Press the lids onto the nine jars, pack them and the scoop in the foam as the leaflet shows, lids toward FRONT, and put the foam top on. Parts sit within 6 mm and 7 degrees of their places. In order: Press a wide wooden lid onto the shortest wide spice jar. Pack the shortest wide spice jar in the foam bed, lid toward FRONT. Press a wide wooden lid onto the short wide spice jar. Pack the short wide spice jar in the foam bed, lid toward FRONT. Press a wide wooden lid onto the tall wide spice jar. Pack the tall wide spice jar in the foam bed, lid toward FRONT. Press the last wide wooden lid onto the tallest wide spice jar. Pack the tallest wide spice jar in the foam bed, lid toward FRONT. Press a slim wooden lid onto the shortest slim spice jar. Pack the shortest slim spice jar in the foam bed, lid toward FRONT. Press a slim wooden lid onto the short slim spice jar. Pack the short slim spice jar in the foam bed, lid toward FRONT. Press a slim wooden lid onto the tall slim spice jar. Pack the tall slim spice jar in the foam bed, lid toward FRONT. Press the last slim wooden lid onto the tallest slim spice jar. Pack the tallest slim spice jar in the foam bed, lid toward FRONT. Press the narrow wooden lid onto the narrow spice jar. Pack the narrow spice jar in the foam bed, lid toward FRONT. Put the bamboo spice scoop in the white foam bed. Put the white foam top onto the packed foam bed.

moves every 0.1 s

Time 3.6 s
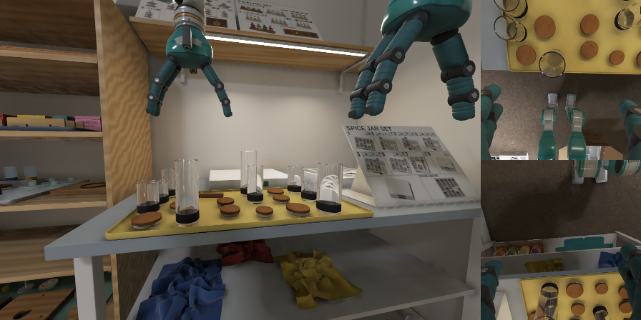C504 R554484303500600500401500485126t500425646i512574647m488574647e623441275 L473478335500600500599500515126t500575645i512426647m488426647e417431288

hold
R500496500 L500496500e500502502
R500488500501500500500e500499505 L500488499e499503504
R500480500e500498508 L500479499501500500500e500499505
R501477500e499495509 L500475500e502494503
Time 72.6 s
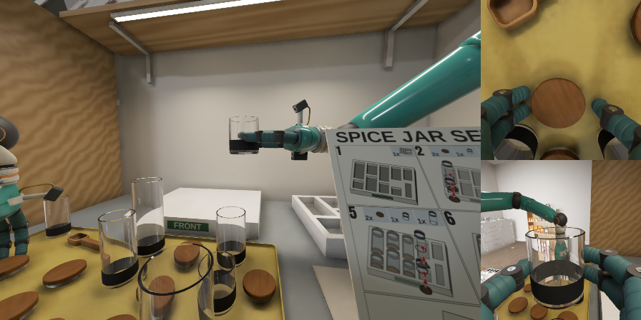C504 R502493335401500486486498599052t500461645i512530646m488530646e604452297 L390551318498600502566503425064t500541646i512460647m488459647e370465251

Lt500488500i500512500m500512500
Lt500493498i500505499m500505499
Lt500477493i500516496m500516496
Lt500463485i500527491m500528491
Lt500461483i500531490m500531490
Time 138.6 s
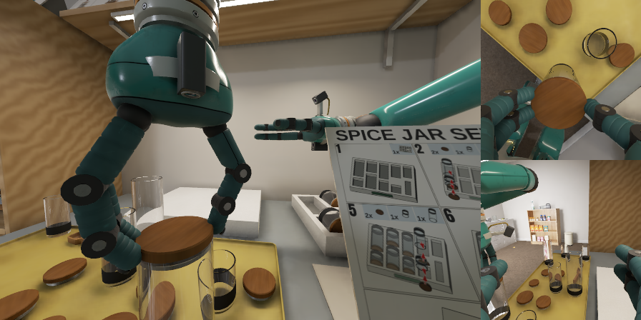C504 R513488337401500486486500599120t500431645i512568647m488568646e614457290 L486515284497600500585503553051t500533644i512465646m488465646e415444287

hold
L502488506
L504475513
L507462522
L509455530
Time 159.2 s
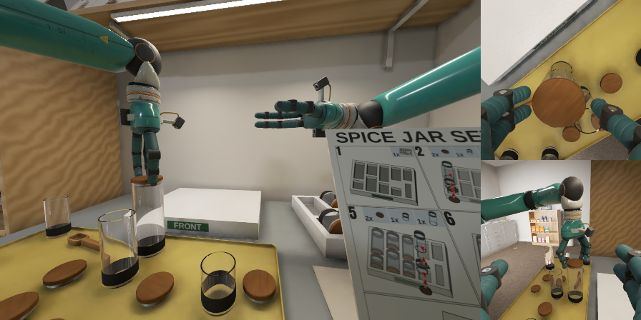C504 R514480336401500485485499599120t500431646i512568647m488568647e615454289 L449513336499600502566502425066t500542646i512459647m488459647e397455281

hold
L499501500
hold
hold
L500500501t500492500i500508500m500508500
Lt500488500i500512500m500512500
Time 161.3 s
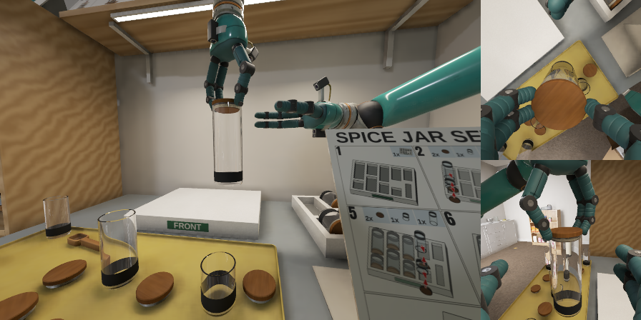C504 R514480336401500485485499599120t500431646i512568647m488568647e615454289 L495473334499600501566502425051t500533645i512466646m488465646e436437289

L527480498
L513489500
L504496500
hold
hold
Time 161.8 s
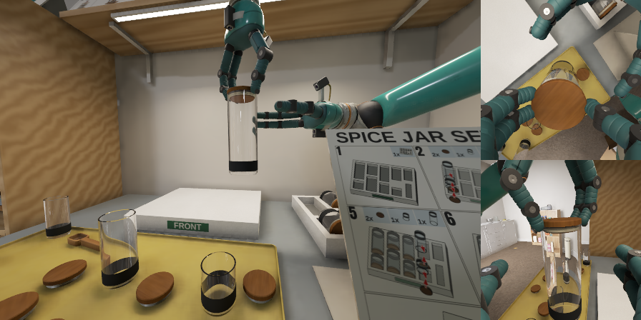C504 R514480336401500485485500599120t500431646i512568647m488568647e615454289 L500469333499600502566502425051t500533645i512466646m488465646e445434289

R495508500t500506500i500496500m500497500
R489517500t500513500i500489500m500489500
R484522499499500500500i500489500m500489500e490507512
R482521499t500508500i500489500m500489500
R481514498t500504500i500489500m500489500
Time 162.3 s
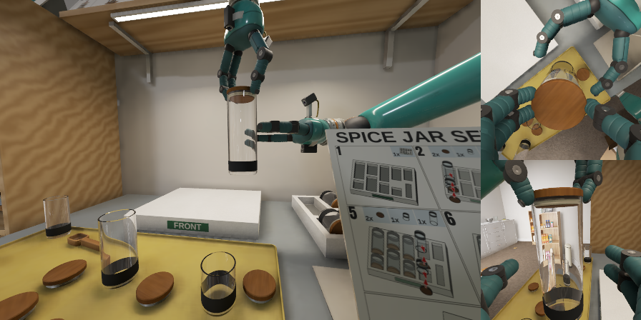C504 R506490336401500485485500599095t500444646i512555647m488556647e611457293 L500469334499600502566502425051t500533645i512466646m488465646e445434289

R483506498t500503500i500489500m500489500
R490501498t500505500i500489500m500489500
R497500499t500507500i500489500m500489500
Rt500508500i500489500m500489500
Rt500508500i500488500m500489500
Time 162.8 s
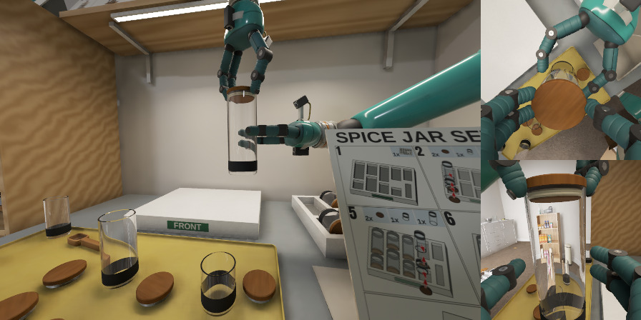C504 R503490335401500485485500599070t500452646i512539647m488539647e609458295 L500469334499600502566502425051t500533645i512466646m488465646e445434289

R500500500t500508500i500488500m500488500
Rt500508500i500490500m500489500
Rt500509500i500500499m500494500
Rt500511499m500500499
Rt500514497i500487497m500488497
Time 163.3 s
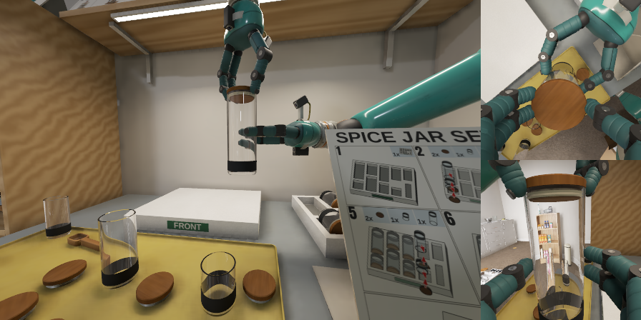C504 R503490335401500485485500599055t500462646i512534646m488533647e609458295 L500469334499600502566502425051t500533645i512466646m488465646e445434289

Rt500527492i500473493m500474492
Rt500538485i500463487m500463486 L500500500t500470490i500526493m500526493
Ri500466488m500466487 Lt500489498i500509499m500509499
Rt500540485i500466488m500465487 Lt500501500i500499500m500499500
Lt500502500i500498500m500498500
L500500500t500502500i500497500m500497500
Lt500503500i500496500m500496500
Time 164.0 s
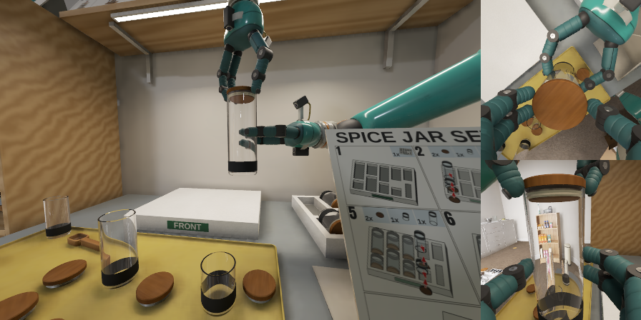C504 R503490335401500485485500599051t500463645i512530646m488530647e609458295 L500469334499600502566502425057t500537645i512463647m488463647e445434289

Lt500507500i500494500m500494500
Li500496500m500496500
Lt500504500m500498500
hold
L500498499e501495498
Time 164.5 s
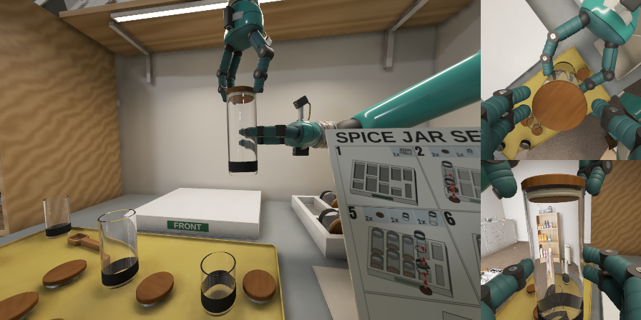C504 R503490335401500485485500599051t500463645i512530646m488530646e609458295 L500469334499600502566502425067t500543645i512459647m488458647e445434289

L501488498500501501500e506486493
L502477495500505500500e508482491
L507479479500518500500e499485492
R501501501501500499500 L511488464500531500500e489490495
R506501506504496496500 L513495457500537500500e487488494
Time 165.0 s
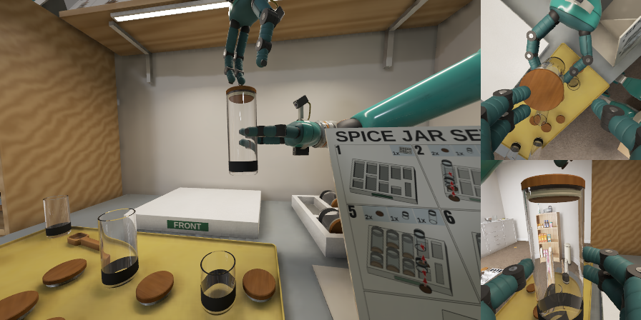C504 R503490335401500485485500599051t500463645i512530646m488530646e609458295 L502462327499600502550502413067t500543645i512459647m488458647e444426285

R512502511509492492500 L513503458499536500500e489491495
R520505518515487486500 L509512470499526501500
R526507524520483481500 L505515484500514500500
R527508526522481479500 L502511494500506499500
R527507525522480479500
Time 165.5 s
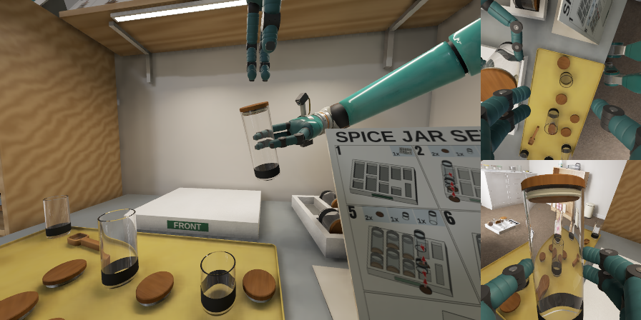C504 R514494345413535466457479588051t500463645i512530646m488530646e598452301 L507466311500600503504503400067t500543645i512459647m488458647e440426284

R528507525523480478500 L500500500499500500500
R529509525524480478500
R530512526523480479500
R530515527523480479500e468493509
R533520528523480479500e472494508
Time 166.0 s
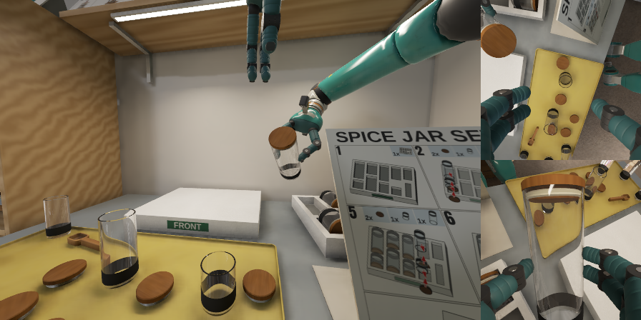C504 R531501360451580465420473553051t500462645i512530646m488530647e580448308 L507466311500600502504502400067t500543645i512459647m488458647e440426284

R535524529522480479500
R536529530520482481500
R536532530519484483500
R535535528516486485500
R531534525513488488500
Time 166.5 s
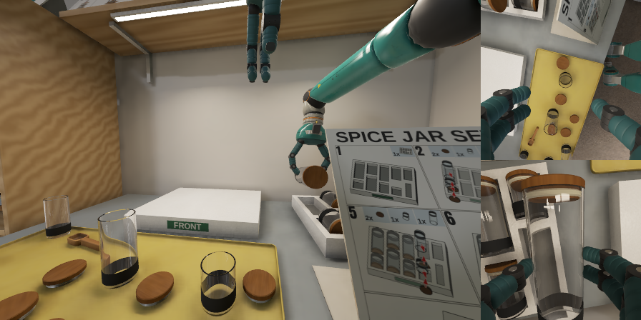C504 R552517376490599489402492517051t500463645i512530646m488530647e574450310 L507466311500600502504502400067t500543645i512459647m488458647e440426284

R524528519510491491500
R517519513508494494500
R508510507504497497500
R503503502501499499500
R500500500
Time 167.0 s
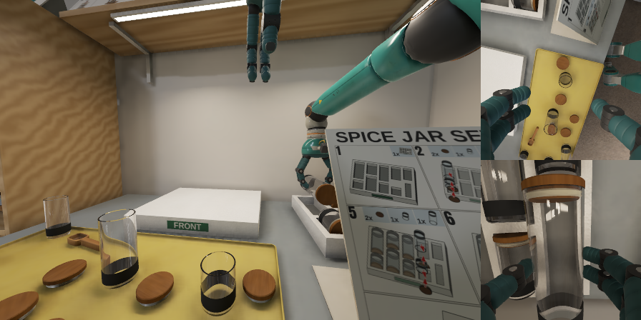C504 R560526383500600499400500507051t500463645i512530646m488530647e574455311 L507466311500600502504502400067t500543645i512459647m488458647e440426284

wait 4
R500499499
hold
hold
R500499500
hold
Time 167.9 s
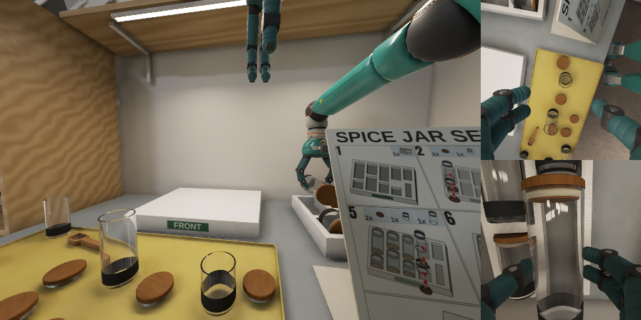C504 R560526383500600500400500507051t500463645i512530646m488530647e574454311 L507466311500600502504502400067t500543645i512459647m488458647e440426284

R499502501502500500500 L500507499t500497500i500502500m500502500
R496508502505499499500 L499519496t500490500i500507500m500507500
R496512501506499499500e510497498 L498534496t500495500i500504500m500504500
R497512500503500500500e508503498 L499548498t500501501i500499500m500501500
R499512497 L500557500i500497500m500498500
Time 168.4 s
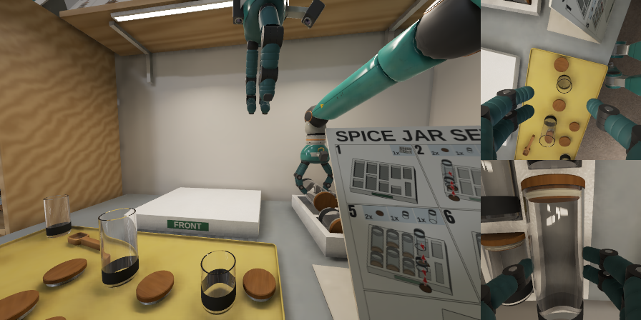C504 R558531383501600506400500506051t500463645i512530646m488530647e577454310 L507483310499600502504502400060t500539646i512462647m488462647e436432288

R500511496 L500559500t500504500
R500513495499500500500 L500561500e495527510
R500510499497500500500 L500561500m500499500
R500511502496500500500 L500560500
R501516504495500500500 L500561500
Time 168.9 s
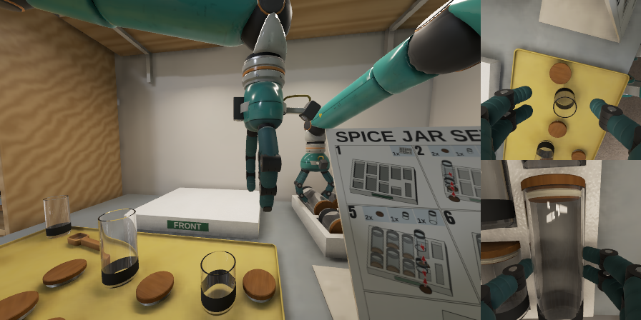C504 R559538383501600501400500506051t500463645i512530646m488530647e576458311 L507517310499600502504502400064t500541645i512460647m488460647e435448293

R500513504496500501500 L500560500500500499500
L500560500e501531505
L500553500
L500543500
L500532500
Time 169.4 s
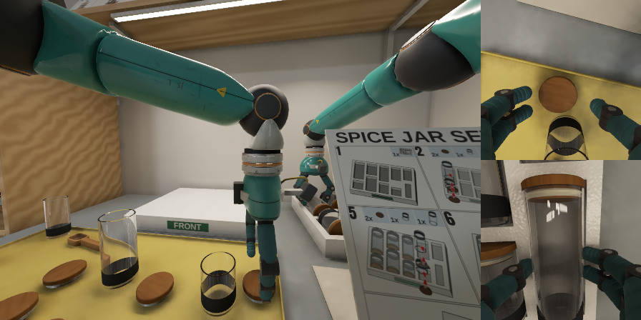C504 R558541383499600499400500507051t500462645i512530646m488530646e572464312 L507546310500600502504502400064t500541645i512460647m488460647e436465296

L500523500
L500514500
L500506500
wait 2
Rt500531490i500474492m500474492 Lt500496500i500504500m500504500
Rt500511498i500491498m500491498 Lt500488500i500512500m500512500
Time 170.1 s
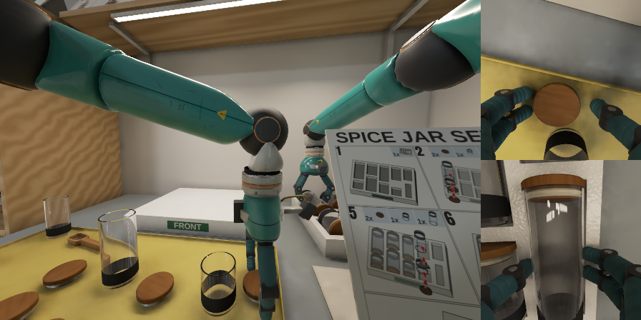C504 R559541383500600499400500507051t500462645i512530646m488530646e572464312 L507551310500600502504502400063t500541645i512461647m488461647e437469296

Rt500499500i500501500m500501500 Lt500488500i500512500m500512500
Rt500498500i500502500m500502500 Lt500488500i500512500m500512500
Rt500498500i500503500m500504500 Lt500493499i500505499m500505499
Rt500498500i500504500m500504500 Lt500478493i500515495m500516495
Rt500498500i500503500 Lt500464484i500526490m500527490
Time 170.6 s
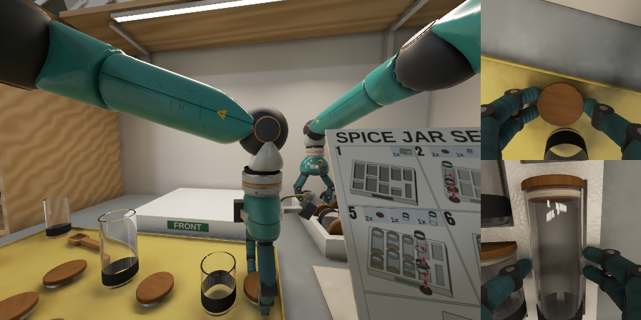C504 R559541383500600499400500507057t500459645i512533646m488532646e572464312 L507551310500600502504502400045t500532646i512470647m488469647e437469296

Rt500499500m500503500 Lt500461482i500529489m500530489
R500499500t500502500m500503500 L500498500t500460481i500531489m500533488
R500489500m500503501 L500488500t500461482
R499476500i500502500m500504501 L500476500
R496463498499501501500i500504500m500503500 L498461500
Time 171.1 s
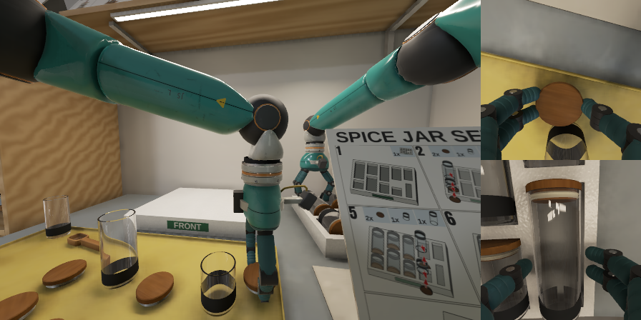C504 R558535383500600499400500507059t500459645i512535646m488536647e573461312 L507546310500600502504502400043t500530645i512470646m488470646e436466296

R491458494497502503500t500501500 L494452499
R481459487493506506500 L483453498
R471464480488510510500i500501500 L471463496e471475492
R463466475484514514500 L458479496e461483489
R461469473482516517500 L453494495e456493487
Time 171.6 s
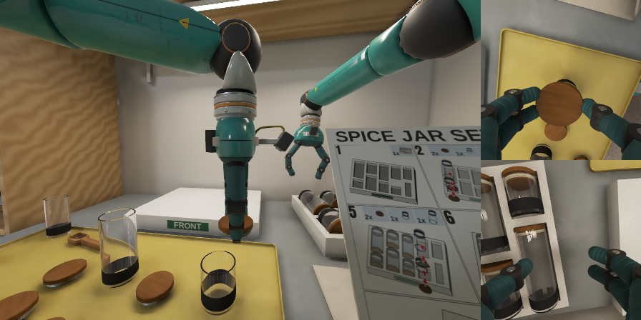C504 R546514374483597483403487522061t500460645i512538646m488538646e572453311 L494525309500600502504502400043t500530645i512470646m488470646e422453292

R464473475480517519500 L463504496
R469478477478519520500 L478509497
R474481481477520521500 L491506499
R478484482477520522500 L498502500
R480486483477520522500
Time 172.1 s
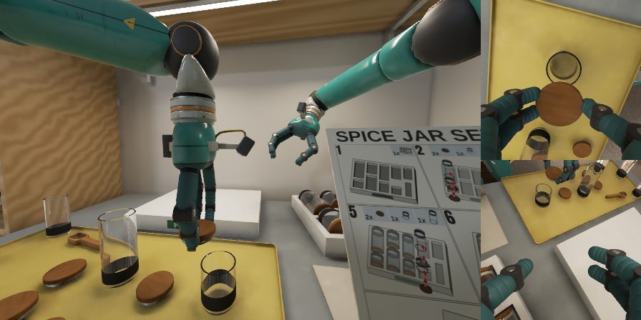C504 R528501361440570462427472563061t500460645i512538646m488538646e578456310 L483527307500600502504502400043t500530645i512470646m488470646e412453289

R481487484477520521500
R481488485477520521500e538508485
R482488485478521522500e539506484
R481489485478521522500e538509482
R482489485478519520500
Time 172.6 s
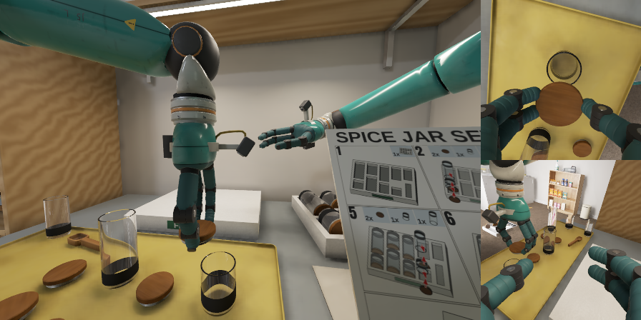C504 R517494353407522471468485593061t500460645i512538646m488538646e599461302 L483527307500600502504502400043t500530645i512470646m488470646e412453289

R485491487482515516500
R489494490488511511500
R494498495494506506500
hold
hold
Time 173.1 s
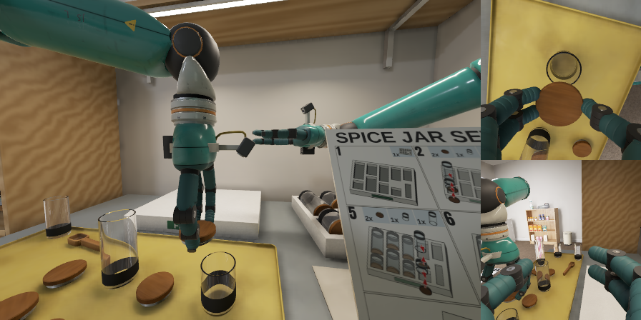C504 R512490349401500486486500599061t500460645i512538646m488538646e607464297 L483527307500600502504502400043t500530645i512470646m488470646e412454289

R500500500
R500500497t500496500i500504500m500504500 L501501500
R501500487t500488500i500513500m500513500 L510508499
R503500477t500480500i500521500m500521500 L519515498501500500500
R505500472t500479500i500522500m500522500 L518519498
